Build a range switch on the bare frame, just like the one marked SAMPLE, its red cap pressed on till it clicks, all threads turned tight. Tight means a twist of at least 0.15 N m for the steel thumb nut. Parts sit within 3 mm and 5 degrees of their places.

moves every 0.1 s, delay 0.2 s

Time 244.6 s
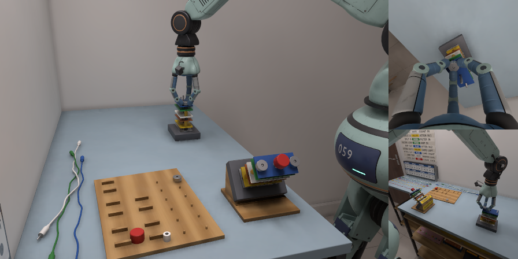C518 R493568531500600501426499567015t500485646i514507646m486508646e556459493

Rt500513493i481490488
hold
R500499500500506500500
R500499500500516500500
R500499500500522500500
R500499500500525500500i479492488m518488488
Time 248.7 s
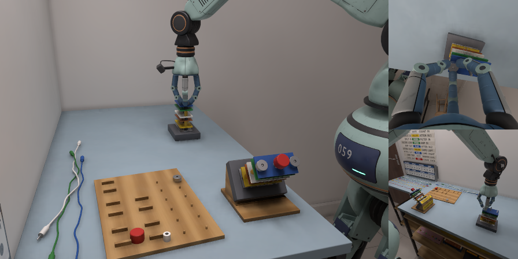C518 R493568531499600501502499600014t500485645i513507646m486507646e556458493

R502498500499512500500
R502499500500508500500
hold
Ri471495483m524481481
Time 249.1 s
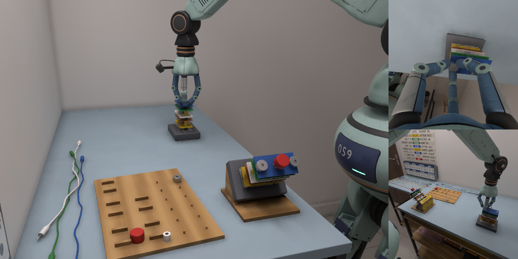C518 R493568531499600501512499599014t500485645i513507646m486507646e556459493

hold
hold
hold
R502498500500506499500
R502498500500510500500
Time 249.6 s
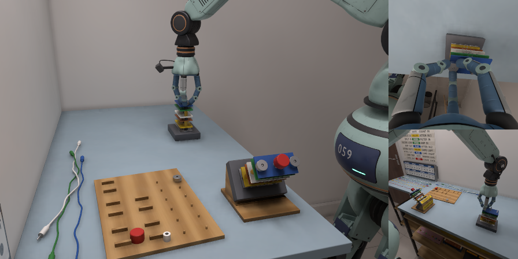C518 R493568531499600501513499599014t500485645i513507646m486507646e556458493

R502499500500507500500
hold
hold
R502498500500506500500
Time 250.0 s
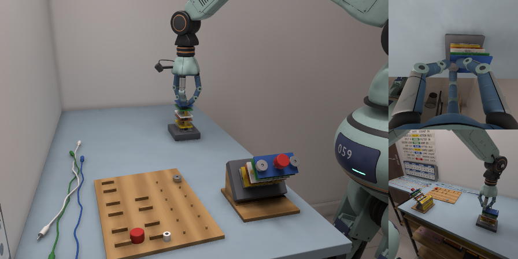C518 R493568531499600501521499598014t500485645i513507646m486508646e556459493

R502498500500510500500
R502499500499508500500
hold
hold
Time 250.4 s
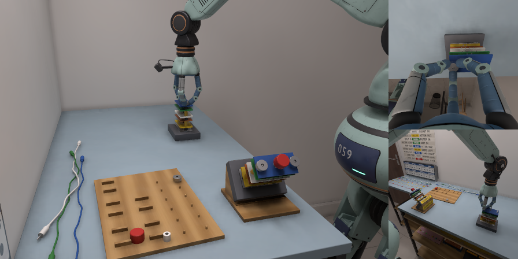C518 R493568531499600501528499596014t500485645i513507646m486508646e556459493

Rt500513493i478493487m519486486
Rt500504498i492499497m507494496
Rt500499500i501501500m499500500
Rt500497500i502503500m497501500
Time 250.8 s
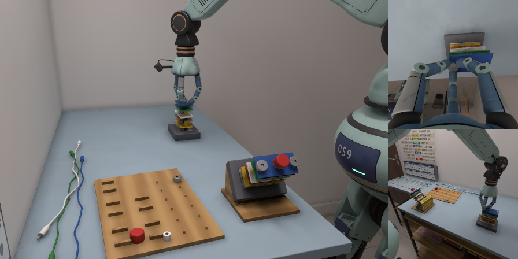C518 R493568531499600500530500595015t500485645i513507646m486508646e556459493

Rt500496500i503503500m496502500
hold
Rt500499500
hold
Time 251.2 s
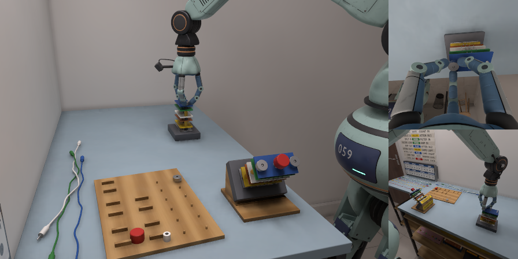C518 R493568531499600500531500595022t500481646i517509647m483510646e557458493

R500500500500499500500t500499500i501502500m499501500
R500500500501492500500
R500500500501483500500t500498501
R499500499500473500500
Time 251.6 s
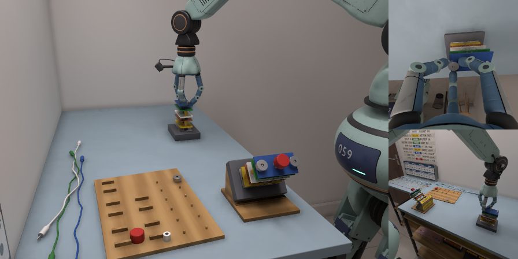C518 R493568531499600501529500596025t500480646i518510647m482511646e557458494

R500500500500466500500
R500500500500460500500
R500500500500458500500
R500500500500460499500
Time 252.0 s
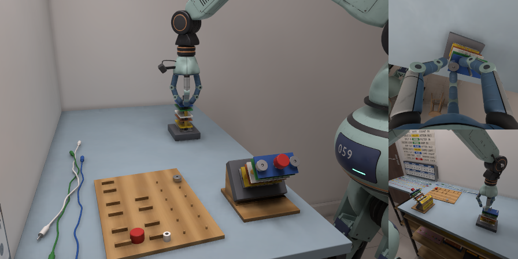C518 R493568531499600501485499599027t500478647i519511647m481511646e557458493

R500500500500466499500
R500500500500473500500
R500500500500482500500
R500500500500490500500
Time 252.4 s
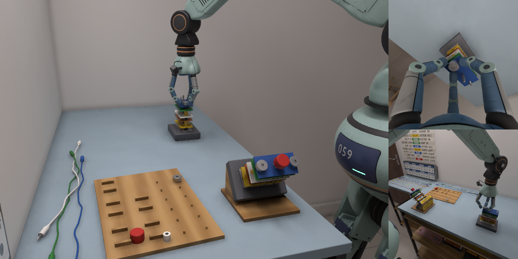C518 R493568531500600501435499576027t500478647i519511647m481511646e556459493

hold
hold
hold
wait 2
R500501500
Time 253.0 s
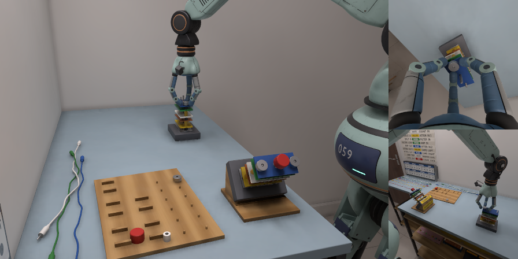C518 R493568531500600501425499567027t500478647i519511647m481511646e556459493

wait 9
Rt500502500i499499500m501499500
Rt500505500i495497500m504497500
Rt500505500
Rt500505500i495497500m504498500
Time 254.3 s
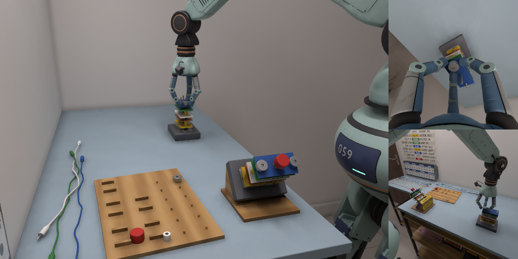C518 R493568531500600501426499567025t500480647i518510647m482510647e556459493

Rt500505500m504498500
R500500500t500502499i497498498m502499499
Rt500509495i487492492m512493493
Rt500517490i477487485m521488486
Rt500521488i473485481m526485482
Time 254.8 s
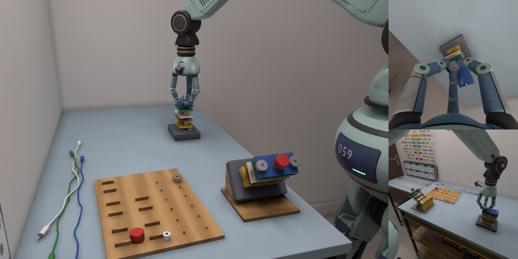C518 R493568531500600501426499567018t500484647i515509647m485509647e556459493

Rm525487483
Rt500519489
R500499500500507500500
R500499500500517500500
R499499500500523500500
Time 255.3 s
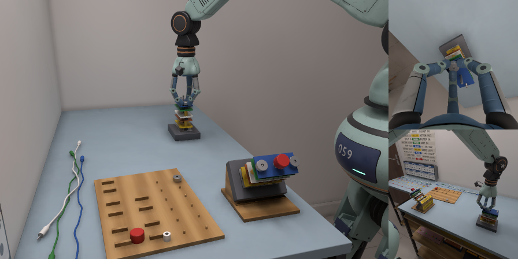C518 R493568531500600501426499568014t500486646i514508646m487507645e556459493

R499499500500526500500
R499499500500519500500
Ri472489482m522484484
R500499500500502500500
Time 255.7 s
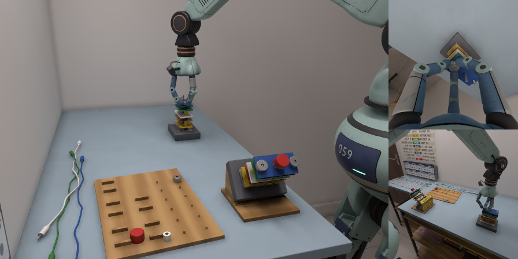C518 R493568531500600501455499589014t500486646i515504646m488510645e556459493

Ri472492482m521482483
hold
R500499500500507500500
R500499500500517500500i471493482m521481483
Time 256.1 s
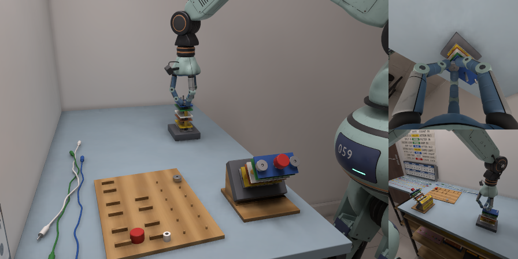C518 R493568531500600501456500590014t500486646i515504646m488510646e556459493

R500499500500517500500
hold
Ri470496483m520478483
R501499500500501501500
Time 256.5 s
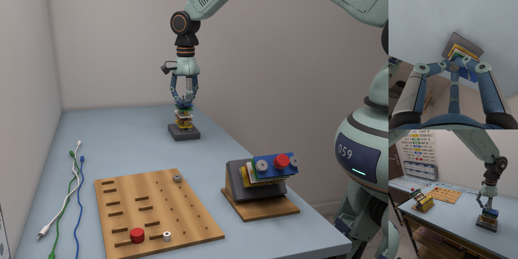C518 R493568531500600500474500596014t500486645i515503646m489511645e556459493

Ri470497483m519477483
hold
Ri469498483m518476483
hold
